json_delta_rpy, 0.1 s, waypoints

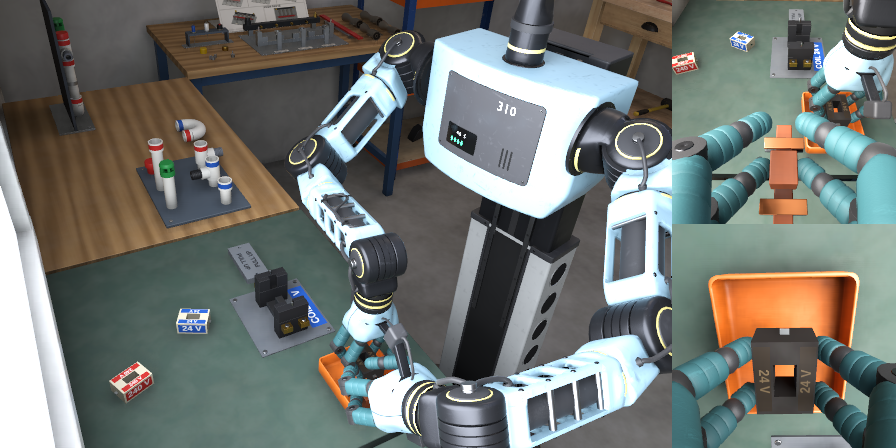R 415 58 62, 0 0 -100, 98 -20 0, 34, tips 19 -24 130, 19 25 131, -19 25 131, -19 -24 130. L 537 174 209, -16 -80 -57, -98 20 0, 15, tips 19 15 131, 19 -16 131, -19 -16 131, -19 16 131. Base. Camera 917 518 815, -55 -61 -58, -76 64 5

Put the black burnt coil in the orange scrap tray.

{"right": {"position": {"x": -0.8, "y": -1.3, "z": -34.8}, "rotation": {"roll": 0.4, "pitch": -0.2, "yaw": 0.0}, "grip": 0.16, "thumb": {"thumb_x": 0.0, "thumb_y": 18.1, "thumb_z": -6.0}, "index": {"index_x": 0.0, "index_y": -30.0, "index_z": -12.0}, "middle": {"middle_x": 0.0, "middle_y": -30.5, "middle_z": -12.5}, "ring": {"ring_x": 0.0, "ring_y": 28.6, "ring_z": -11.5}}, "left": {"position": {"x": 0.2, "y": 0.3, "z": 0.1}, "rotation": {"roll": 0.3, "pitch": -0.1, "yaw": 0.0}, "thumb": {"thumb_x": 0.0, "thumb_y": -0.2, "thumb_z": 0.0}, "index": {"index_x": 0.0, "index_y": -0.2, "index_z": 0.4}, "middle": {"middle_x": 0.0, "middle_y": 9.9, "middle_z": -3.2}, "ring": {"ring_x": 0.0, "ring_y": -10.0, "ring_z": -3.0}}, "base": {"forward": -0.3, "left": -0.2, "turn_left": 0.0}}
